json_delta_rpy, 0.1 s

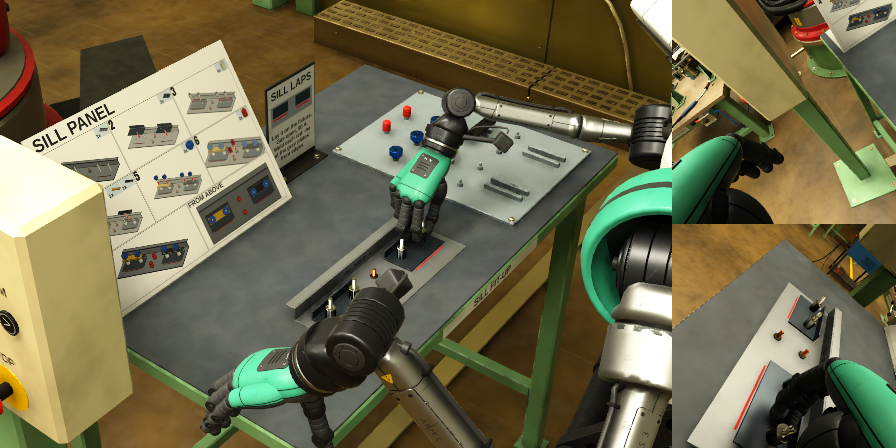R 476 -182 13, 0 0 -100, 19 98 0, 22, tips 15 28 124, 24 65 125, 6 65 125, -10 41 63, -21 39 57. L 352 481 229, 0 0 -100, -100 0 0, 96, tips 15 12 123, 21 -106 124, 4 -106 125, -13 -107 122, -28 -104 102. Base. Camera -46 1108 1029, 38 -72 -59, -88 -47 1

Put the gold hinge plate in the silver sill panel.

{"right": {"position": {"x": -0.2, "y": -0.6, "z": 8.2}, "rotation": {"roll": 0.0, "pitch": 0.0, "yaw": -0.5}}}
